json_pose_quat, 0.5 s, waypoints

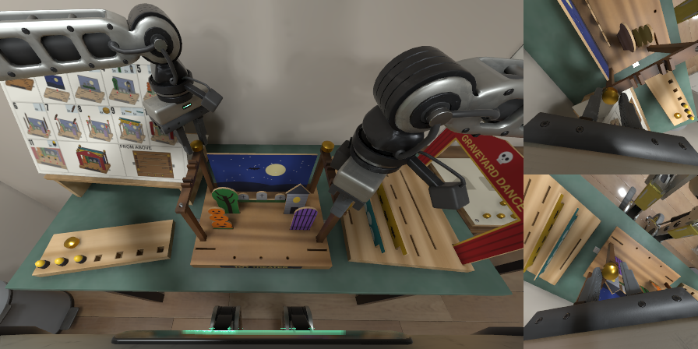R 290 -148 222, 0 0 -100, -74 67 0, 34. L 440 151 224, 0 0 -100, -73 69 0, 31. Base. Head 0 52. Camera 115 0 527, 61 0 -79, 0 -100 0
{"right": {"position": [0.290, -0.148, 0.222], "rotation": [0.001, 0.407, -0.913, 0.001], "gripper": 0.034}, "left": {"position": [0.440, 0.151, 0.224], "rotation": [0.001, -0.397, 0.918, -0.001], "gripper": 0.031}, "base": [0.000, 0.000, 0.000], "head": [0.001, 0.909]}

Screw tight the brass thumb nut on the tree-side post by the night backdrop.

{"right": {"rotation": [0.000, 0.105, -0.994, 0.000], "gripper": 0.017}, "left": {"rotation": [0.001, -0.833, 0.554, 0.000]}, "head": [0.001, 0.908]}
